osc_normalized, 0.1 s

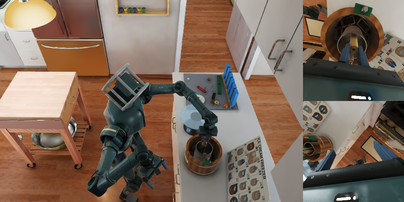R 390 -380 372, 42 0 -91, -32 -94 -15, 110. L 571 34 218, 0 -2 -100, 95 32 -1, 22. Base. Camera 540 -889 1507, -24 64 -73, 94 34 0

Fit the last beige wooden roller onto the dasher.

[0.000, 0.000, 0.000, 0.000, 0.000, 0.000, -1.00, 0.000, 0.013, -0.051, -0.011, -0.011, 0.001, 0.65, 0.000, 0.000, 0.000]
